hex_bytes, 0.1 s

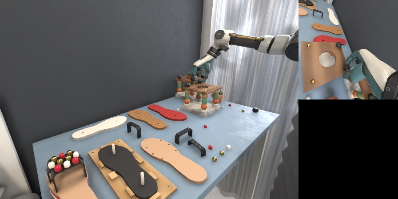R 274 198 856, 0 100 0, -99 0 11, 25, tips 15 28 124, 24 67 125, 7 67 124, -10 42 57, -22 42 51. Base. Camera 346, -1 33 94, 100 4 0

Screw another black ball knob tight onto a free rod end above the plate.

7FB80180980A7FF632C04800800800800800800800800800800800800800800800800800800
